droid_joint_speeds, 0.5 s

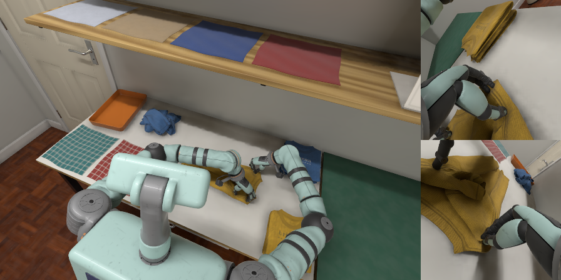R joints 76 50 -50 71 129 -85 -32, 618 -163 814, 0 1 -100, 9 100 1, 0, tips 9 34 104, 17 36 103, 3 44 104. L joints 90 20 -65 84 104 -73 4, 470 -142 815, 1 5 -100, 7 100 5, 41, tips 13 -13 105, 18 -66 105, 3 -66 105. Torso joints 142. Base. Camera -2 -145 1641, 64 22 -74, 38 -92 5

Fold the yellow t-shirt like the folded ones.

[0.00, 0.00, 0.00, -0.01, 0.00, 0.00, 0.00, 1.00, 0.000, 0.000, 0.000, 0.000, 0.000, 0.000, 0.000, 0.000, 0.000, 0.00, 0.01, 0.00, 0.00, 0.00, 0.00, -0.01, 0.63, 0.000, -0.009, 0.000, 0.000, 0.011, 0.000, 0.000, 0.011, 0.000, 0.000, 0.000, 0.000, 0.000]
